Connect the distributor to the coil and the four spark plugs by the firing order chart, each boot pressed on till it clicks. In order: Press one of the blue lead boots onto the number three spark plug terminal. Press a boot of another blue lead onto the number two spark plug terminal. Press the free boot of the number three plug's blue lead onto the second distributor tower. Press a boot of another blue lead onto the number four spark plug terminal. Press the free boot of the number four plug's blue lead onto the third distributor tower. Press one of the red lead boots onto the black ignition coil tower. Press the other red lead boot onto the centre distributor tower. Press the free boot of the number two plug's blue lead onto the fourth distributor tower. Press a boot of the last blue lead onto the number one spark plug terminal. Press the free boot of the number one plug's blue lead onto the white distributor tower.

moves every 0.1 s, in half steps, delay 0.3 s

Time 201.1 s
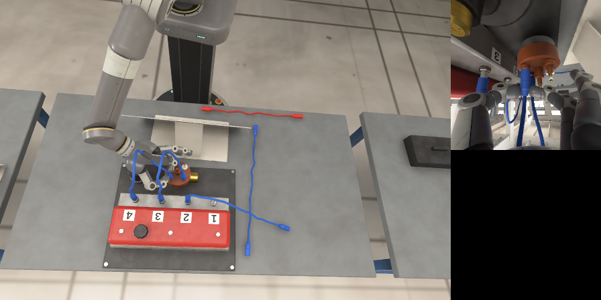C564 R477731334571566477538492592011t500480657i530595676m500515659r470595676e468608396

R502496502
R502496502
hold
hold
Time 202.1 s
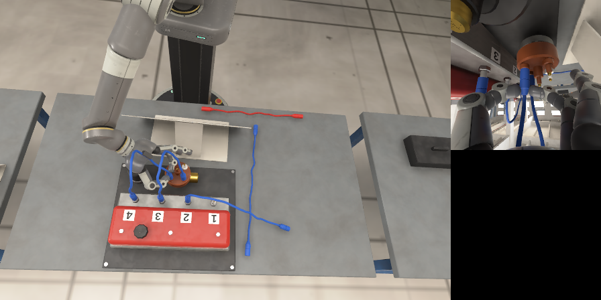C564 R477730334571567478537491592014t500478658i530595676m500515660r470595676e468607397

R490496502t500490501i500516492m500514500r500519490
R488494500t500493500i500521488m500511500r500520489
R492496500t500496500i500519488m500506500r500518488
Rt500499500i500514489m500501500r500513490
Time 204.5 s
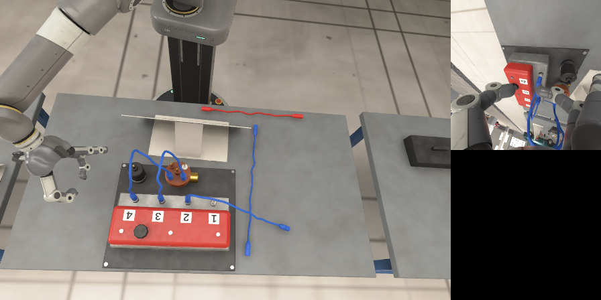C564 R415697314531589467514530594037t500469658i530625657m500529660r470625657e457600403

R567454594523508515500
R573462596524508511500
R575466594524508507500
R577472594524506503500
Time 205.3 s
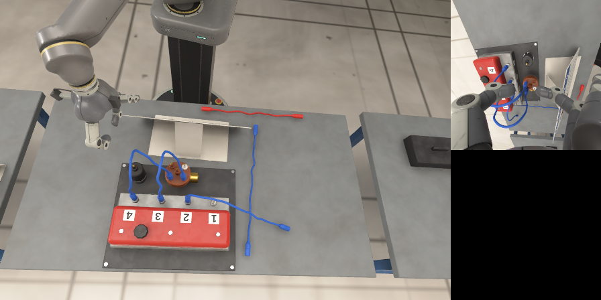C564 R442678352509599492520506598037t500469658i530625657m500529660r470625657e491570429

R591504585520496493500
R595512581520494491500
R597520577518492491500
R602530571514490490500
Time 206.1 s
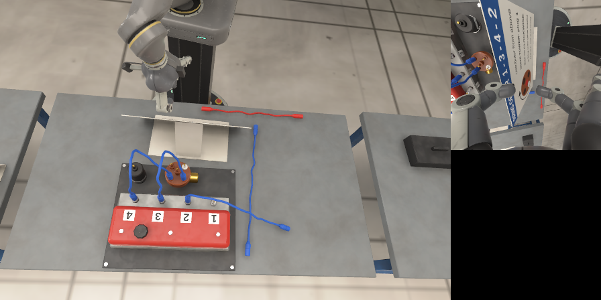C564 R482682386517597515512483598037t500469658i530625657m500529660r470625657e496559453

R605548543502492488500
R605548541500494490500
R607548539498496490500
R607550535498496490500e542512497
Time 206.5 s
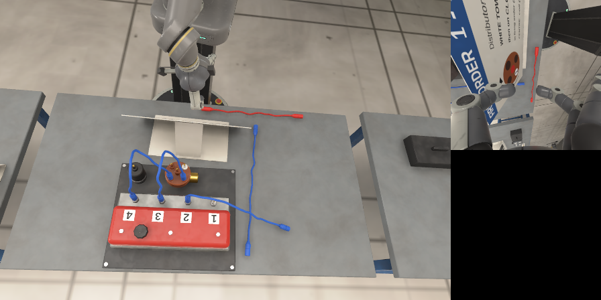C564 R506692396524595519503479598037t500469658i530625657m500529660r470625657e500560455

R607550533496498490500e548516494
R609550530496500490500
R607550531496500490500
R607550529494500490500
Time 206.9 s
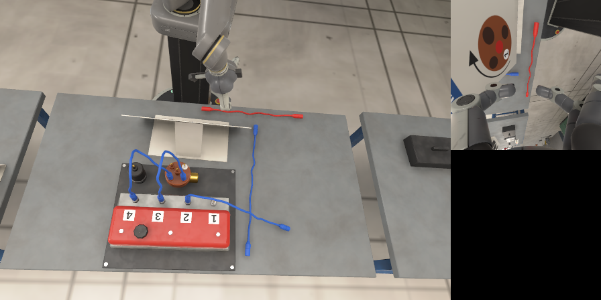C564 R530703404529594519499481598037t500469658i530625657m500529660r470625657e509562454

R607552527494500492500
R607552525494502492500
R607554525494502492500
R607554525494502492500
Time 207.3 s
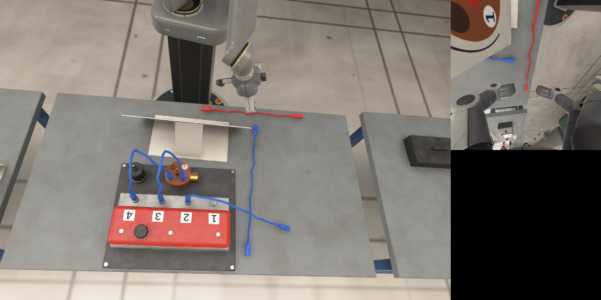C564 R554715410534593516498484599037t500469658i530625657m500529660r470625657e521568452

R607556525494502492500
R605558523494504494500e566550506
R603560523494504494500
R597562521494504494500
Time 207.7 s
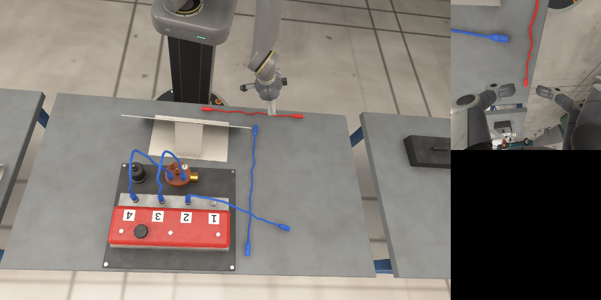C564 R577727415538592512499487599037t500469658i530625657m500529660r470625657e535577451

R585562517494504494500
R566556512
R546546508496502496500
R528538505
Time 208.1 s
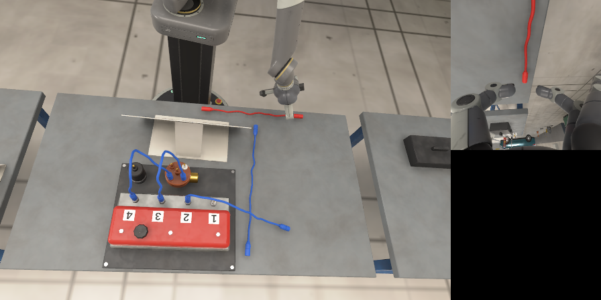C564 R598741419541591508501491600037t500469658i530625657m500529660r470625657e549589452

R514528502
R506516500
hold
hold
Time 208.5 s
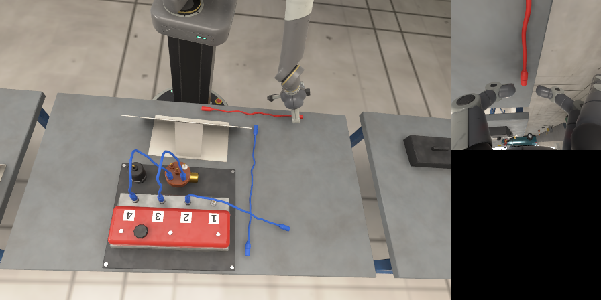C564 R606749421542591506502492600037t500469658i530625657m500529660r470625657e555597452

hold
hold
R502514500
R504528500
R506536500e522532501
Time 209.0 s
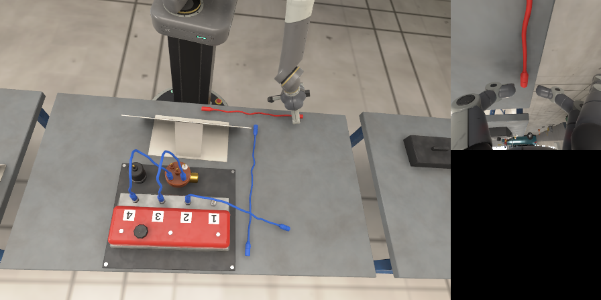C564 R606750421542590506502493600037t500469658i530625657m500529660r470625657e555598452

R508534500500502500500
R506528502
R502522502
R500512500
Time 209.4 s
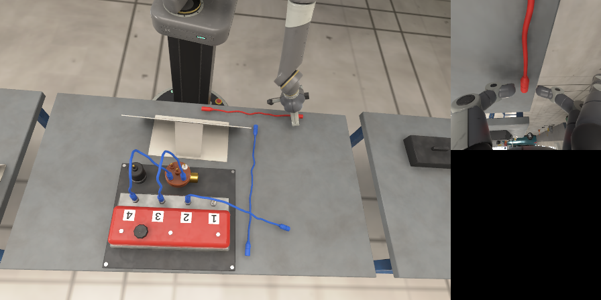C564 R607756420542590506502492600037t500469658i530625657m500529660r470625657e559604451

R500504500
hold
hold
Rt500504501m500495500
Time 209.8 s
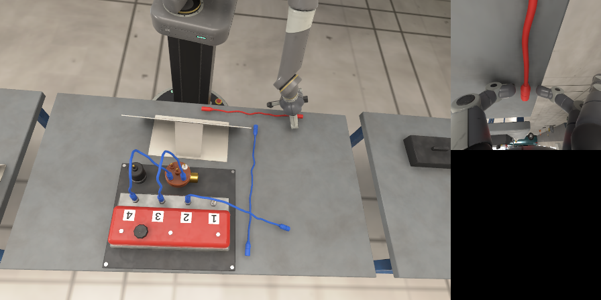C564 R608760420542590505503493600036t500469657i530625657m500529660r470625657e560606451

hold
hold
Rt500503501m500495500
Rm500495501
Rt500502500m500495500
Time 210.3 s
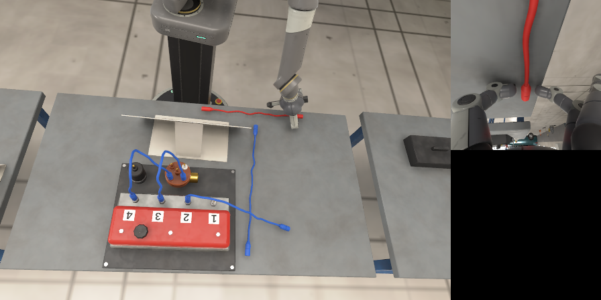C564 R608760420542590505503493600029t500472657i530625657m500525660r470625657e560606451

Rt500503500m500495500
Rt500504501m500495500
Rt500504501m500495500
R500502502500500500500t500504501m500495500
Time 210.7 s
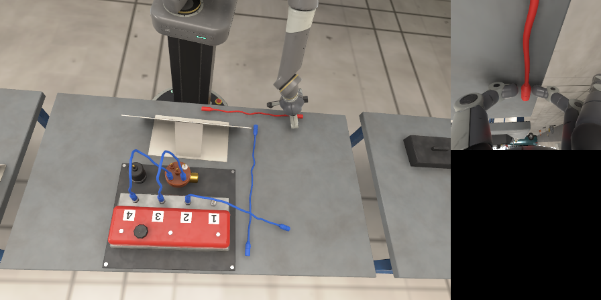C564 R608760420542590505503493600022t500474657i530625657m500520660r470625657e560606451

Rt500504501m500499500
Rt500505497i500497502m500490494r500498501
Rt500512493i500494505m500479487r500495504
Rt500517489i500493506m500471479r500492506
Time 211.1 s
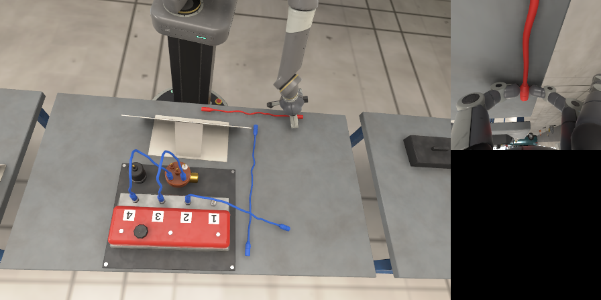C564 R608760420542591505503493600014t500478658i530625657m500515661r470625657e560606451

Rt500516490i500492506m500473481r500492506
Rt500517490i500492506m500471481r500492506
Rt500516491i500492506m500473483r500492505
Rt500513494i500492505m500477487r500492505
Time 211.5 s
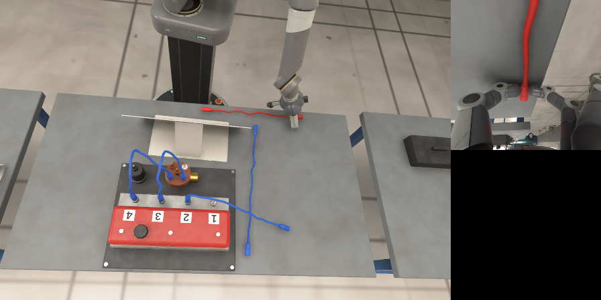C564 R608760420542591505503493600011t500480657i530619662m500514659r470619662e560606451

Rt500515492i500492505m500475484r500492505
R500486498500500498500t500517490i500492505m500471480r500492505
R502458494i500492505r500492505
R506426486500504494500t500515492i500492505m500475484r500492504
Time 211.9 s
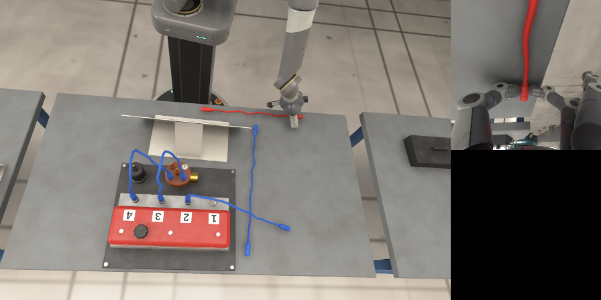C564 R608760421542591505503493600011t500480657i530609669m500514660r470609668e560606451

R509406480500506492500t500511494i500492504m500480488r500491504
R513396472500506490500t500508496i500494503m500485492r500491504e452432510
R515388463498506488500t500509495i500497501m500483490e448432512
R515384459498508486500t500511494i500498501m500480488r500497502e444434510
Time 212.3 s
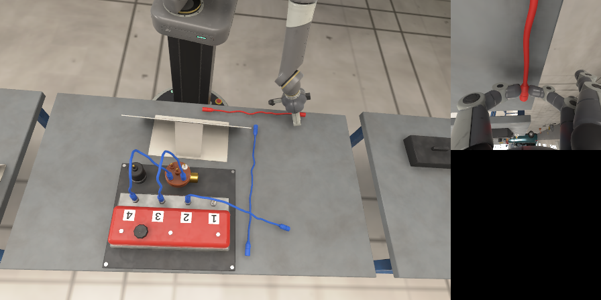C564 R609749418545589504505493600011t500480657i530600674m500514660r470600674e554595452

R515384455497508484500t500513493m500478486r500500501e442440510
R512386454497508484500t500515492i500499500m500475484r500501500e444448512
R512386452497508484500t500517490m500473481
R512388452495508484500i500499500m500473482
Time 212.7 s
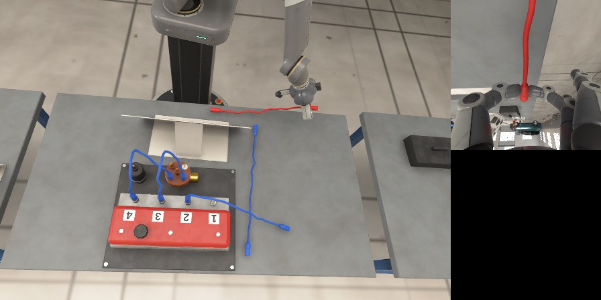C564 R612723410554584500510494599011t500480657i530595676m500514660r470593677e542581454

R508388448493508484500t500515492i500499500m500476485
R508388448493506484500t500511494i500496502m500481489r500496501
R506388448493506484500t500508496m500486492
R502388444493508484500i500499501r500499500
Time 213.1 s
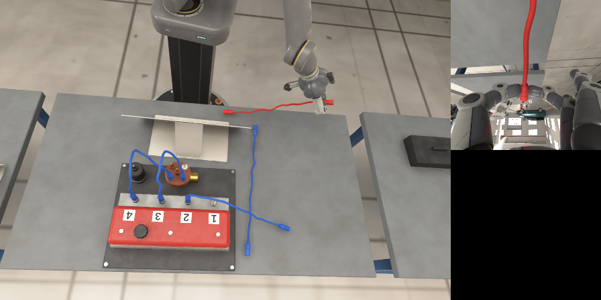C564 R615698399564577493515496599010t500480657i530594677m500514660r470594677e529571457

R500390442491508484500i500501499r500502499
R496392442491506484500
R494392440489506484500i500502499r500503499
R490392438487506484500t500509495i500502499m500485491e470484511
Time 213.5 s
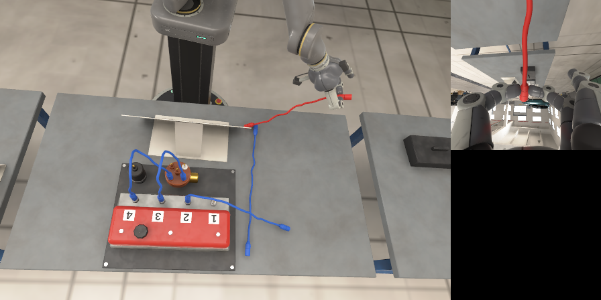C564 R616673387572568486520499598011t500479657i530591678m500514660r470591678e519564460

R484394438486506486500t500511494i500502499m500482489
R478398437484504489500t500513493m500479487
R472400431484504489500t500515492m500477485
R462406429482504491500t500516490m500474482
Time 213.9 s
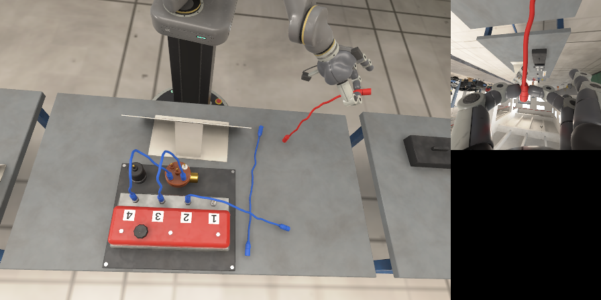C564 R614649373578558477525505597011t500479658i530593677m500513660r470594676e511561462

R454410429478504493500t500518489m500472480
R444416430474502495500t500515491i500499501m500476484r500499501
R436422430472502497500t500511494i500495502m500481489r500495502
R426432428470502499500t500509495i500496502m500483491r500496502
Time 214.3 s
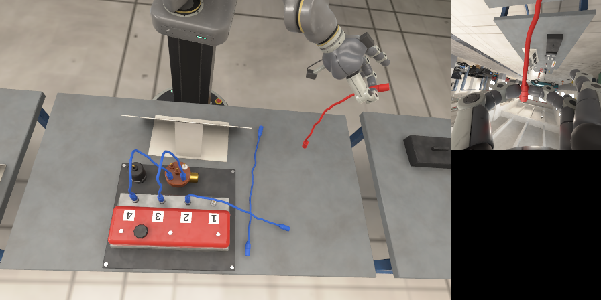C564 R607628358581549467528516595010t500480657i530594676m500513660r470594676e505559462

R418440431468502503500t500511494i500499501m500481489r500499500
R412448433468500505500t500513492i500502499m500478486r500502499
R406456435466500507500t500515491i500503499m500475484r500503499
R398468435464500509500t500517490m500473482
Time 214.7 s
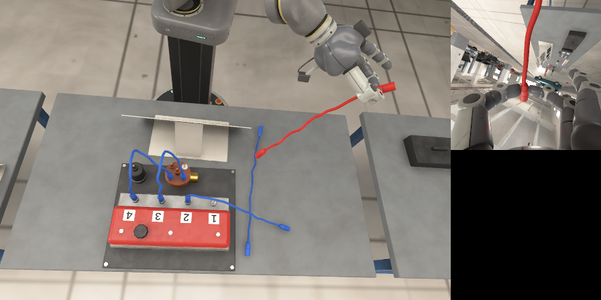C564 R592611342581540457529536588011t500480657i530591678m500514660r470591678e500558461

R394478439464500513500t500518489m500472480r500502499
R390486444462502515500e492502488
R388494448462502515500
R386502454463500517500
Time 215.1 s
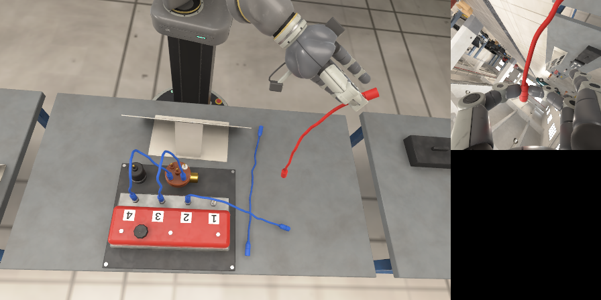C564 R570602328579533448526560576010t500480657i530594677m500513660r470594677e496558458

R382510456463500519500
R381518460463502521500
R383526466463502521500
R385532472463502521500
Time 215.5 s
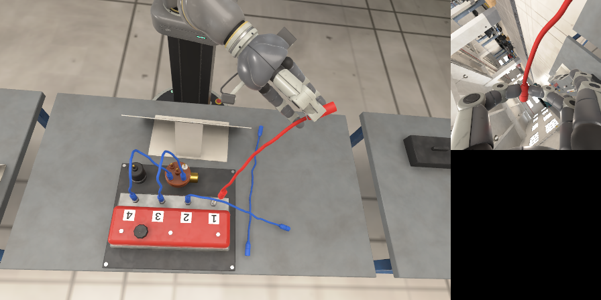C564 R545601317575527439516582555010t500480657i530594677m500513660r470594676e494559454

R385540476465502523500
R385546482465504525500e493516460
R388550488465504525500
R390556492465504525500
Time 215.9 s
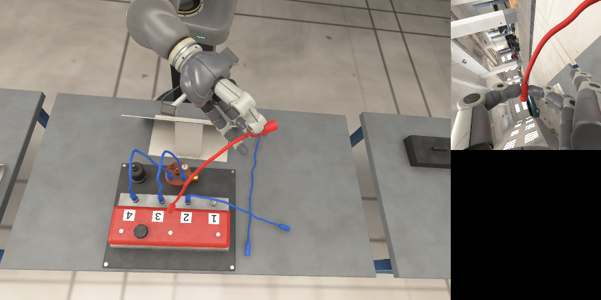C564 R519607309570520431502595530010t500480657i530594677m500513660r470594676e490561447

R390560494467504523500
R392566500467504523500
R396570505467504525500
R400572509469506527500
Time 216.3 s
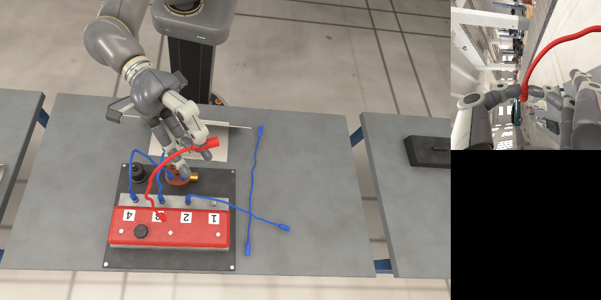C564 R494619307564514425483599505010t500480657i530594677m500513660r470594676e487565437

R400576513471506527500e468540443
R405580517473506527500
R409584519473506527500
R411584523473506527500
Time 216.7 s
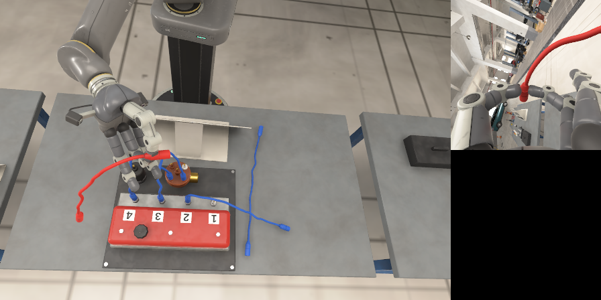C564 R471634308559508420464592482010t500480657i530594677m500513660r470594676e480573424

R413588527475504529500
R419590529477504531500
R425594532479504533500e439560460
R431596538481502535500e439560466
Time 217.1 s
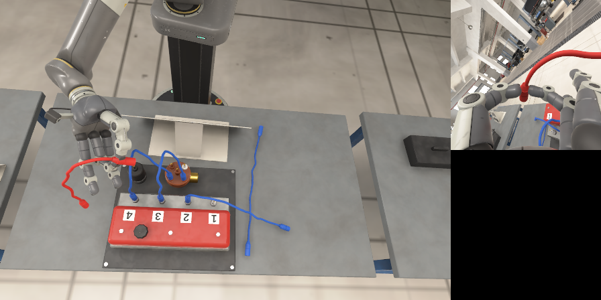C564 R450653313554503416445577467010t500480657i530594677m500513660r470594676e468584413

R437598542481500537500e435560476
R448600548483498543500e439556484
R466602551490494548500
R490596554496486552500
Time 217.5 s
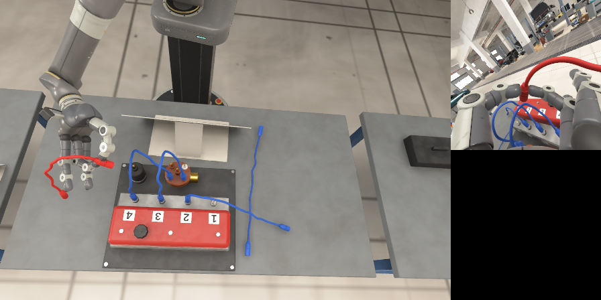C564 R434674321552503415428555458010t500480657i530594677m500513660r470594676e453598406

R516588554500478552500
R523562539503480542500
R515528520t500519489m500470479
R504506504502498506500
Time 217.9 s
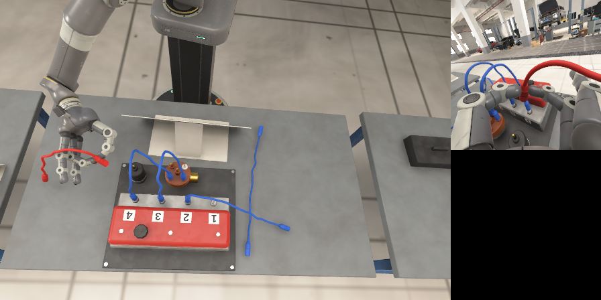C564 R429696332555516418417522449010t500480657i530594677m500513660r470594676e446605404

Rt500518490m500472481
Rt500516491i500499500m500474483r500499501
Rt500514493m500476486
Rt500513494i500499500m500479488r500498501
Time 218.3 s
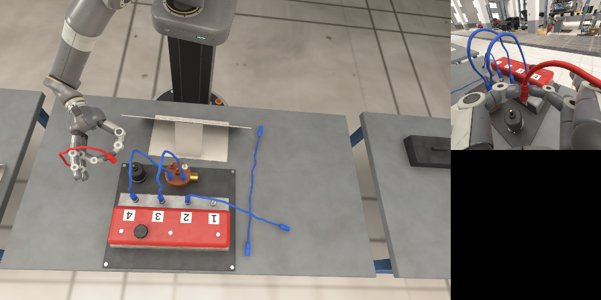C564 R431702336557525422418511444010t500480657i530594677m500513660r470594676e447604404

R502498500t500511495i500499500m500482490
Rt500509495m500484491r500499500
Rt500510495i500501500r500501499
hold
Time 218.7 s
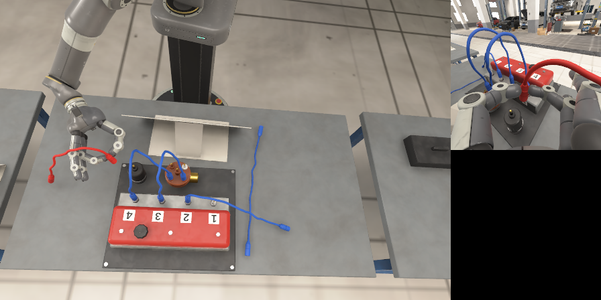C564 R431702336557525422418511444010t500480658i530593677m500513660r470593677e447604404

Ri500502499
Rt500512494m500481489r500501500
R504502502500498502500
R528526513503488518500t500511494m500482490e522502489
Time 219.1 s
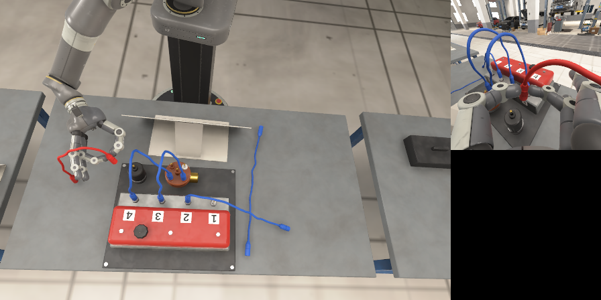C564 R432702336557525422418511444010t500480658i530593677m500513660r470593677e448604404

R557554524507476532500
R561560518509478530500
R544550507507486520500t500513493m500479488
R526538499504492510500t500515492m500477486
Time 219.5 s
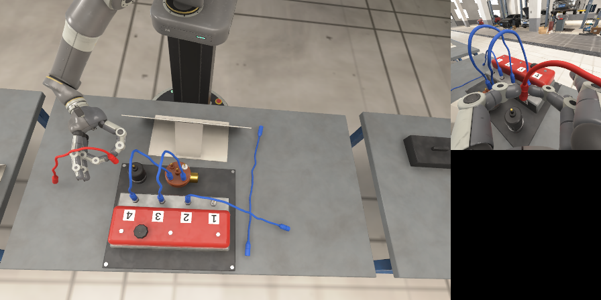C564 R436706338560531426421505439010t500480658i530594676m500513661r470594677e452604402

R514526496502496504500t500516491m500474483
R506514498
R502504500t500513493i500497502m500479488r500497501
Rt500511494m500482490
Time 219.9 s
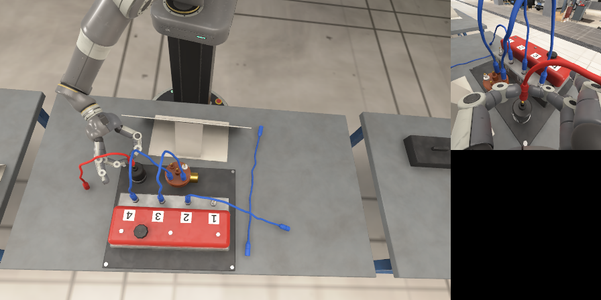C564 R444717339562542434428499431010t500480658i530594676m500513661r470594677e456607399

Ri500499501r500499500
hold
Rt500510495i500502499m500484491r500502499
hold
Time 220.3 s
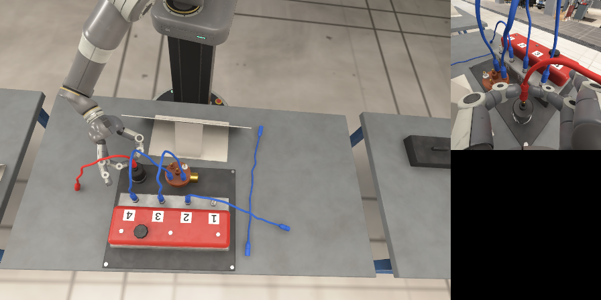C564 R445718339562542434428498431010t500480658i530592678m500513661r470592677e456608399

hold
R496502502r500501500
R494506504
R494510504
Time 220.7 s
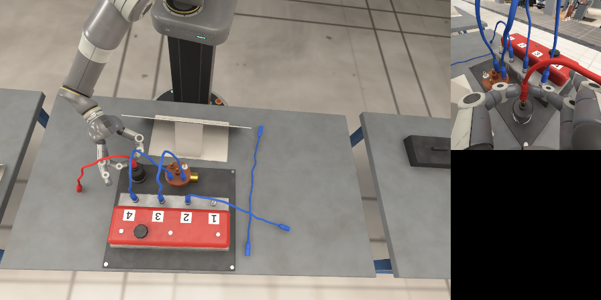C564 R445718339562542434428499431010t500480658i530593677m500513661r470593677e456608399

R498514500
R500516500
R500516500
R500512502
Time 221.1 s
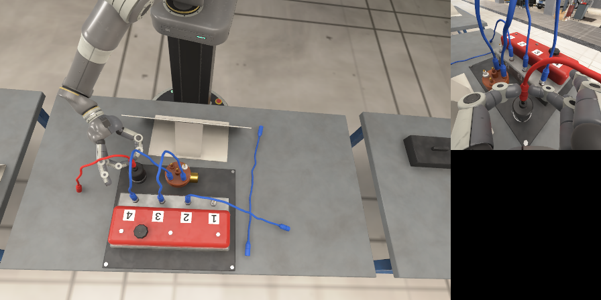C564 R444720340562542434428499431010t500480658i530594677m500513661r470594677e455609398

R500510502
R500510502
R502512500e506512494
R502516500t500511494i500501499m500482490
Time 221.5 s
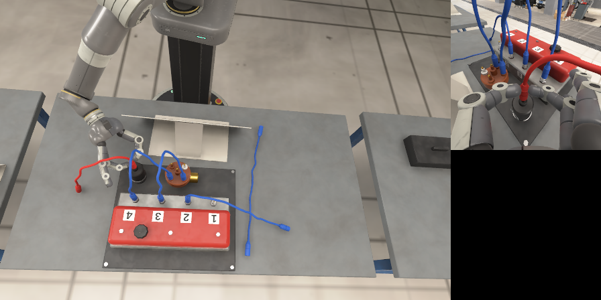C564 R444723340562542434428498431010t500480658i530594677m500513661r470594677e454612397

R502518500t500513493m500479488
R500518500t500515492m500477486
R500520500t500517491m500474483
R502522500t500518490m500472481
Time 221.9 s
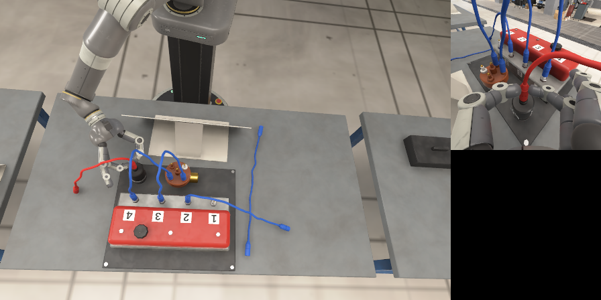C564 R444725340562542434428498431010t500480658i530594677m500513661r470594677e454614396

R502518500t500520488m500469478
hold
hold
hold
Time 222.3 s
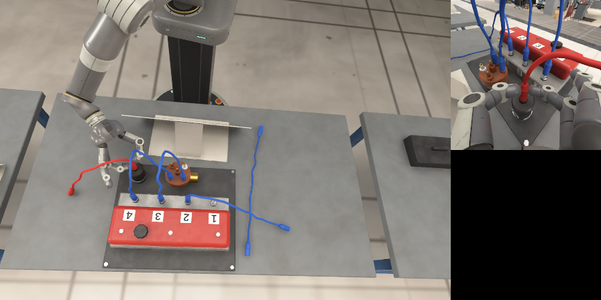C564 R444726340562541434428498431010t500480658i530595676m500513660r470594677e454615396

R500506500
R502496500
R502494500
Rt500519489i500499501m500471480
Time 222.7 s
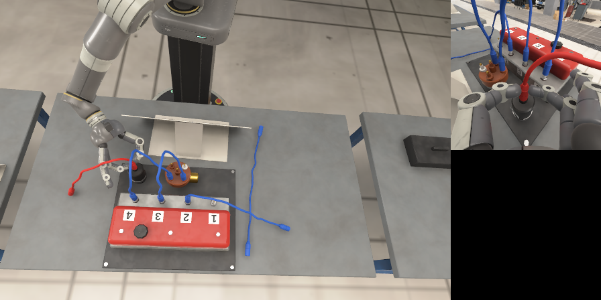C564 R444726340562542434428498431010t500480658i530595676m500513660r470594677e454615396

R500496500500500500500m500470479
Rt500519488m500469478
Rt500515491m500475484
Rt500505498i500501500m500491496
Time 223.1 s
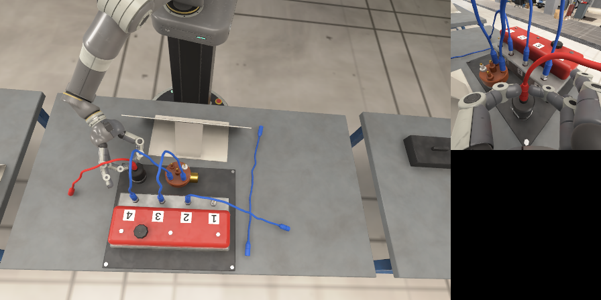C564 R444726340562542434428498431010t500480658i530594676m500513661r470594677e454614396

R500498500t500499500m500501500
Rt500498500m500502500
Rt500497499m500503499
R498500502t500496499m500504499
R496500504t500488500i500514492m500514499r500515492
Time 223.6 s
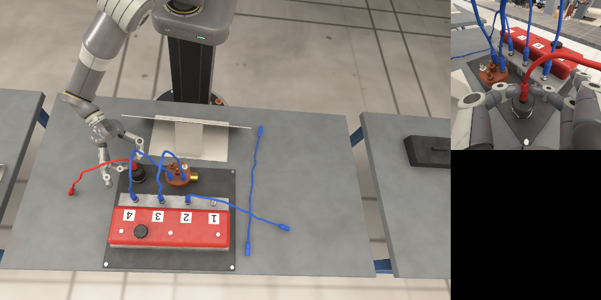C564 R444726340562542434428498431013t500478659i530595677m500515661r470594677e454614397

R492500506t500489500i500521487r500520489
R490500508t500494500i500520487m500510500r500524485
R492500506i500516489r500516489
Ri500511492m500501500r500511491
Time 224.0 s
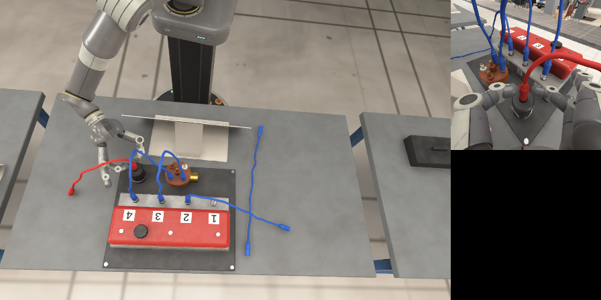C564 R443725341562542434428498431032t500470658i530605671m500526660r470605671e453614397

Ri500508494r500506495
Rr500504496
hold
Ri500501499
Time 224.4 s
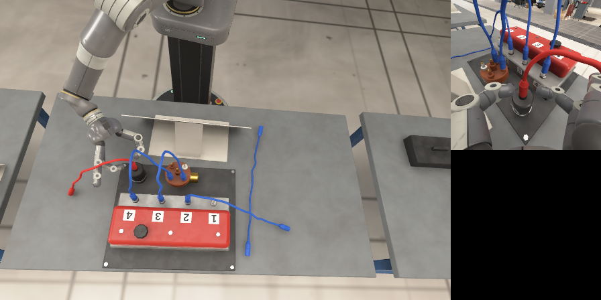C564 R442725341562542434428498431038t500468658i530623659m500529660r470622659e452614397

Rr500501499
R500502502
hold
R500500500
Ri500502498
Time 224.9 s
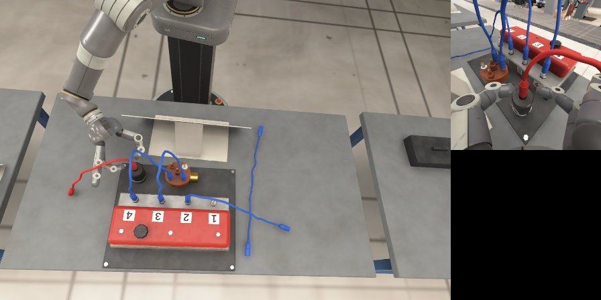C564 R442725341562542434428498431038t500468658i530624658m500529660r470624657e452614397

hold
R494502506504502496500
R484504515512508488500
R475508523519514479500
R465512531527518473500
